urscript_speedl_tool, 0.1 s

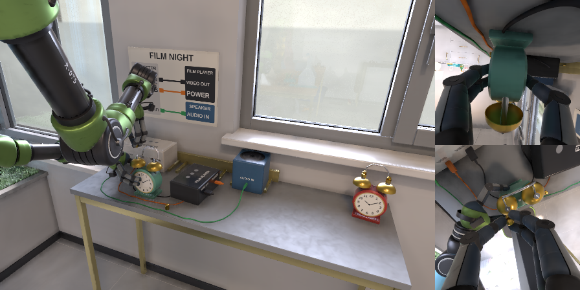R -279 379 927, 2 100 -7, 76 -6 -65, 2, tips 0 -10 145, 12 10 147, -12 8 146. L -264 512 920, 84 41 -35, 39 0 92, 44, tips 0 30 144, 12 -31 146, -12 -31 146. Base. Camera 578, 1 38 92, 100 -2 0

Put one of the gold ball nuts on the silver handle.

speedl(in_tool([0.000, 0.000, 0.000, 0.00, 0.00, 0.00]), a=5) # right
rq_move(255) # right
set_thumb([0.000, 0.000, 0.000]) # right
set_index([0.000, 0.000, 0.000]) # right
set_middle([0.000, 0.000, 0.000]) # right
speedl(in_tool([0.000, 0.000, 0.000, 0.00, 0.00, 0.00]), a=5) # left
rq_move(196) # left
set_thumb([0.000, 0.000, 0.000]) # left
set_index([0.000, 0.000, 0.000]) # left
set_middle([0.000, 0.000, 0.000]) # left
set_base([0.000, 0.000, 0.00])
